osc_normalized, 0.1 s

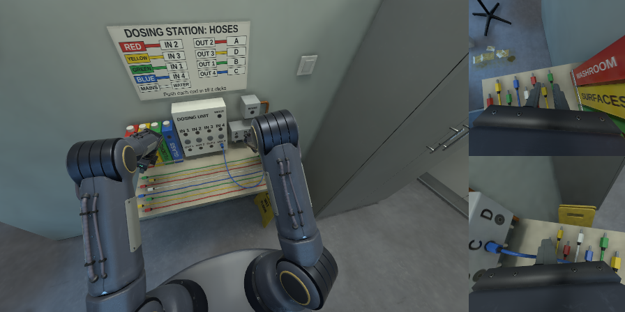R 618 -334 91, 40 -48 -78, -91 -32 -27, 0. L 620 292 108, 15 49 -86, 96 -27 1, 25. Base. Camera 51 -19 707, 66 -17 -73, -25 -97 0

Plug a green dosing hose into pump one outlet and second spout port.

[0.022, 0.008, -0.059, 0.005, 0.002, -0.066, 0.55, 0.030, 0.046, -0.088, -0.002, -0.002, 0.086, 0.55, 0.000, 0.000, 0.000]
